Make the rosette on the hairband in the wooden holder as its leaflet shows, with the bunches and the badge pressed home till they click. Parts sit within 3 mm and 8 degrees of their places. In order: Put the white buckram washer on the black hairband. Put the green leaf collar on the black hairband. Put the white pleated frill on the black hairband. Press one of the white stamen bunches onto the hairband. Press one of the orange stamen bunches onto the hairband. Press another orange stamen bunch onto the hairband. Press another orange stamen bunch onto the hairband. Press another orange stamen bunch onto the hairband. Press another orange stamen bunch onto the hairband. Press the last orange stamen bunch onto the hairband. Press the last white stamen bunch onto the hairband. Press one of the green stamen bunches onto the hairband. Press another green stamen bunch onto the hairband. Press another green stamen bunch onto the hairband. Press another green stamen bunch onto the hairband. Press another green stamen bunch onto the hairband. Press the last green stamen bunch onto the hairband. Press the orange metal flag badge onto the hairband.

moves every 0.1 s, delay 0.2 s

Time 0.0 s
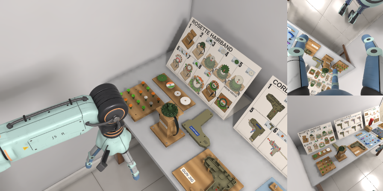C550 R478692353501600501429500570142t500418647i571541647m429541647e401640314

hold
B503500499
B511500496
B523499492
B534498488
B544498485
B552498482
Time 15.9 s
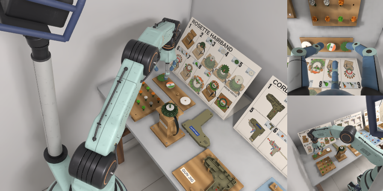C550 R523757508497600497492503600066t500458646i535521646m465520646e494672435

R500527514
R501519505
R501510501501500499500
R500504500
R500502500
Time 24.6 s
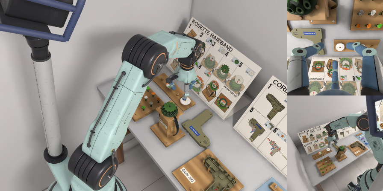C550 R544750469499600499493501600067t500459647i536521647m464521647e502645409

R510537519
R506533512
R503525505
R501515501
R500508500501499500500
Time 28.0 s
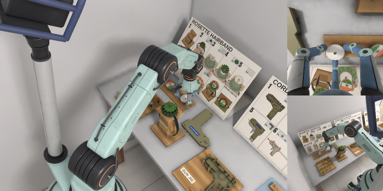C550 R550772478500600500492500600049t500468646i528516646m472516646e507659418

R487454478499501500500
R485456473
R483460471
R481462468
R480464465
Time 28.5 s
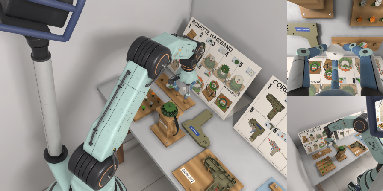C550 R543747467501600501493500600048t500468646i528516646m472516646e498639404

R480466464
R479469463
R478471461
R480481464
R483496471
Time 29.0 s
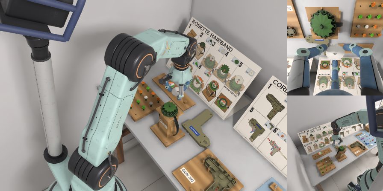C550 R532729448501600501493499600048t500468646i528516646m472516646e484624383

R489507481
R496512492
R499510498
R500506500
hold
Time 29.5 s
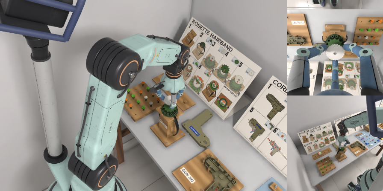C550 R526729437500600500493500600048t500468646i528516646m472516646e480621378

hold
hold
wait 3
R500505500
R500509500
R500508500
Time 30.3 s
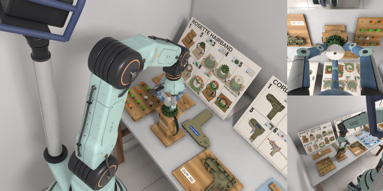C550 R526730437500600500493500600048t500468646i528516646m472516646e481621378

R500506500
R500506500
R500507500
R500505500
hold
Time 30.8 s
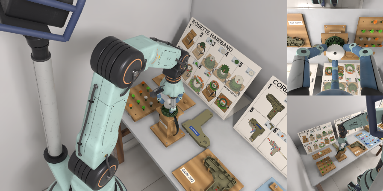C550 R526734437500600500493500600048t500468646i528516646m472516646e482622380

hold
R500500500
hold
hold
Rt500502500i499499500m501499500
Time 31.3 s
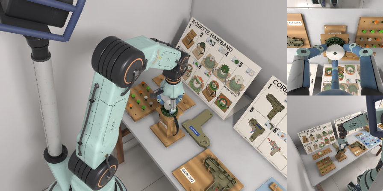C550 R526735437500600500493500600048t500468646i528516646m472516646e482622380

R500499500t500501500i499500500m501500500
R500498500t500498500i502501500m498501500
R500497500t500495500i504502500m496502500
R500496500t500495500i504502500m496502500
R500494500t500496500m496502500
R500491500i502501500
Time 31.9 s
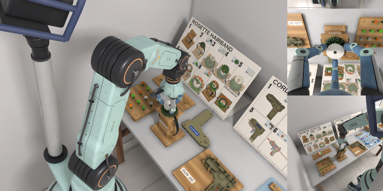C550 R526734437500600500493500600056t500464647i531518646m469517646e482622380

R500490500t500499500i501501500m498501500
R500493500t500499500i501501500m499501500
hold
hold
hold
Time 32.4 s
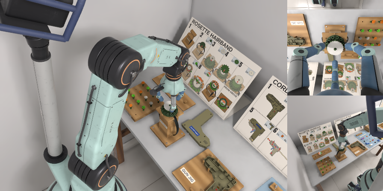C550 R526730437500600500493500600061t500461647i533519646m467519646e481621378

R500493500t500512500i490494500m510494500
R499486502500499500500
R493486513500497500500t500512500i490494500m510494500
R487492526500495500500t500502500i496498500m504498500
R483507535500493500500t500503499i496498499m504498499
R480521538500492500500t500505500i496498500m504498500
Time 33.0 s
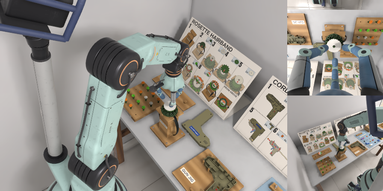C550 R524725440500600500490500600038t500474647i524514646m476514647e480621379

R480529537500491500500t500505500m504498500
R482533535501491500500t500501500i499500500m501500500
R483537532501491501500t500502499i496498499m504498499
R485539529501491501500t500500501i501500500m500499500
R488543523501491500500t500503499i497498499m503498499
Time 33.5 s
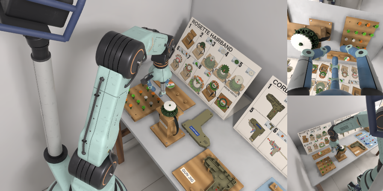C550 R513739460500600499474501597030t500477646i520512646m480512646e484629396

R491546518501491500500
R494544511501493500500t500503499m503499499
R497538506501495500500t500501500i499500500m501500500
R499526502i499500500m501499500
R500517500t500498501i501501501m498501501
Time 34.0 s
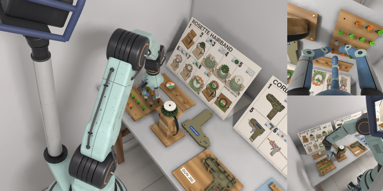C550 R508762471500600499460501592024t500481645i517510645m483510645e488640412

R500509499
R500503500
hold
hold
hold
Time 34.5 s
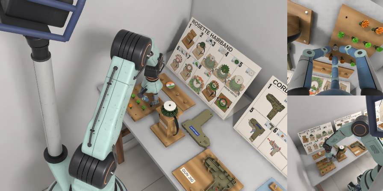C550 R508768471500600500459500591026t500479646i518511646m481511646e489643414

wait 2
R500507500
R499513499
R499512499
R499507500
hold
R500501500
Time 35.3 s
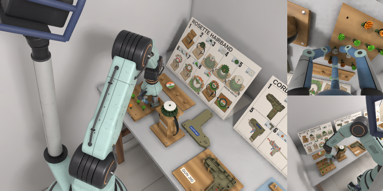C550 R507773471500600500459500591026t500479646i518511646m481511646e489645416

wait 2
Rt500505500i497498500m503498500
hold
Rt500505500i497498500m504498500
Ri497498500m504498500
Rt500502499i497498499m503499499
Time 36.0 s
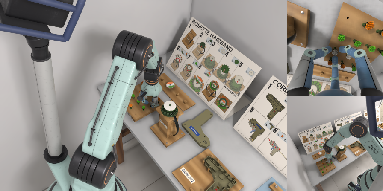C550 R507773471500600500459500591020t500483646i516509646m484509646e489645416

Rt500503499i497498499m503498499
R500496500t500501499i499499499m501499499
R500489500t500502499i498499499m502498499
R501480499498501498500
R502470497495503496500m502499499
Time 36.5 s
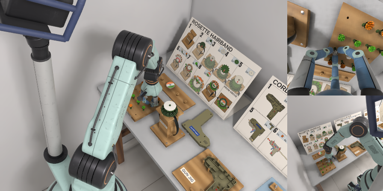C550 R507772471500600500459500591015t500485646i514508646m486508646e489644415

R502465494491506494500
R503463491489508492500
R505464489488508490500
R506466487487508489500
R507466486487508488500
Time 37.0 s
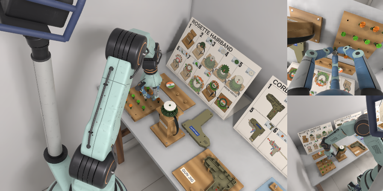C550 R509754467510599486469516594015t500485646i514508646m487508646e484637410

R506468485487508488500
R507468483487508488500
R508469482488508488500
R509475481490506489500
R510483480493504492500
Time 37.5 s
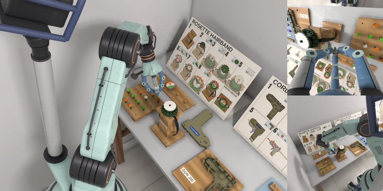C550 R513736458526589462489542590015t500485646i514508646m487508646e480635409

R509494483496503495500
R506503489
R504506495
R502504498499500500500
hold
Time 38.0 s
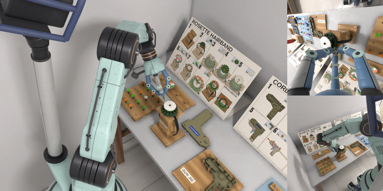C550 R517731449532582453499550587015t500485646i514508646m487508646e480634407

hold
hold
R500501500
hold
hold
hold
